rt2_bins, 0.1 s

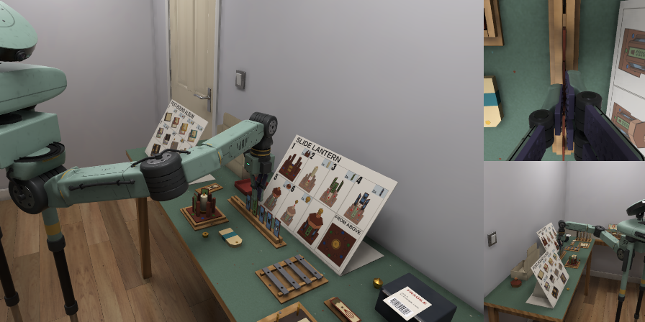R 775 271 923, 0 0 -100, 78 63 0, 1. Base. Camera 829 -654 1438, -11 91 -39, 99 15 6

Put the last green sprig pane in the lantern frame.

0 127 128 142 128 128 126 255 128 128 128
